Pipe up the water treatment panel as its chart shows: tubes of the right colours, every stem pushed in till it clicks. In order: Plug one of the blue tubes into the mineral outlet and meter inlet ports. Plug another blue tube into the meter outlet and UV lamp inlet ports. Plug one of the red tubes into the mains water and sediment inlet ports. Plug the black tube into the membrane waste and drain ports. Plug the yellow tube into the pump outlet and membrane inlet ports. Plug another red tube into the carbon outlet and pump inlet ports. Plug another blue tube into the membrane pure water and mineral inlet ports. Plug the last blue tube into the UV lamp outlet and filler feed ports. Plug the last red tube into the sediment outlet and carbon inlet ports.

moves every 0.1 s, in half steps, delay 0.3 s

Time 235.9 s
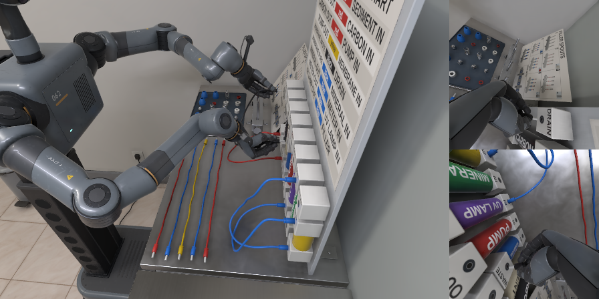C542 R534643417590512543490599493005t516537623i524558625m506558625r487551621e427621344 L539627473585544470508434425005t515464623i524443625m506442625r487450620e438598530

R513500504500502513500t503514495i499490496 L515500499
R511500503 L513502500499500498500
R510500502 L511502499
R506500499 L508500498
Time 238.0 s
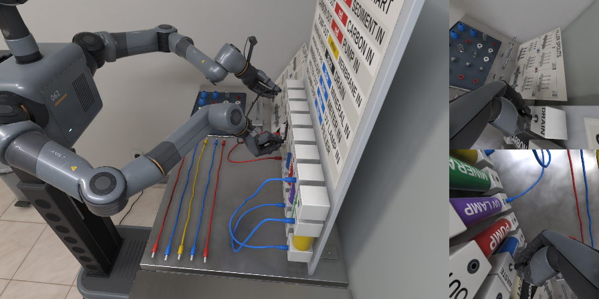C542 R538643418589520541480598495005t516537623i524558625m506558625r487551621e431618348 L543627472586541470505434425004t515463623i524443625m506442625r487451620e440599528

R512502501
hold
R509502500
hold
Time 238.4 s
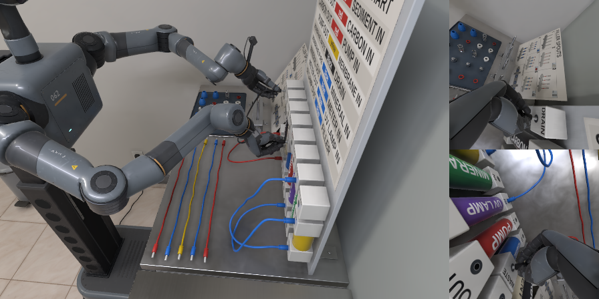C542 R539643418589520541480598495004t514538623i524557625m506559625r487551621e432617349 L543627472586541470505434425004t515462623i524443626m506442625r487451620e440599528

hold
L506502499
L502502499
L500504500
L500506500
L504504500
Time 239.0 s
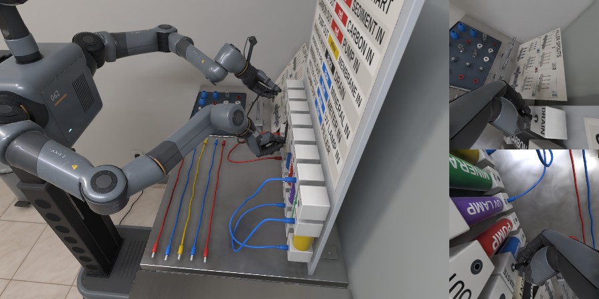C542 R539643418589520541480598495004t514538623i524557625m506559625r487551621e432617349 L543627472586541470505434425004t515463623i524443626m506442625r487452620e440599528

R508502503 L510502502
L510502502
L509502500
hold
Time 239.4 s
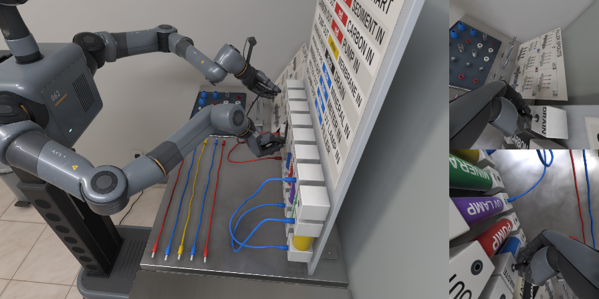C542 R539643418589521541480598495003t514538623i524557625m506559625r487551621e432617349 L543627472586541470505434425004t515463623i524443626m506441625r487452620e440599528

Lt504483494i499513495r500499500
Lt504482494i499514495
R507502501 L504502498
Lt504481493
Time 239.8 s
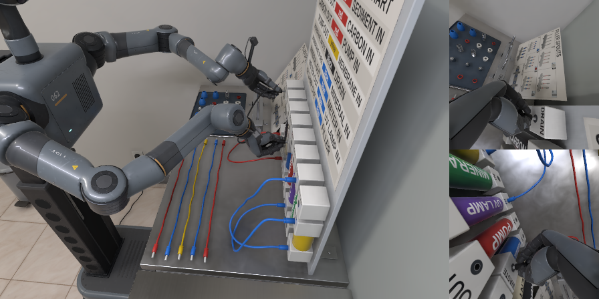C542 R539643418589520541480598495004t514538623i524557625m506559625r487551621e432617349 L544627472586541470505434425004t515463623i524443626m506442625r487452620e440599527

L504502500
Lt503485495i499512495r500499501
Lt503483494i499513495
L509502500t505475490i499517493m500510496r500501500
L511502499t505474489i499518493r500502499
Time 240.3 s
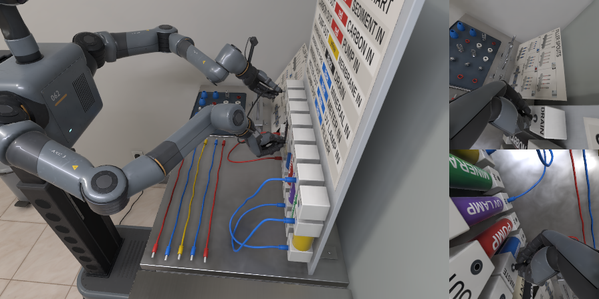C542 R539643418589520541480598495004t514538623i524557625m506559625r487551621e432617349 L544627472586541470505434425004t515463623i524443626m506442625r487451620e440599527

L512502498t506471487i498520491m500511495r500503499
L515502499t506469485i498521490m500512494
hold
Lr500501500
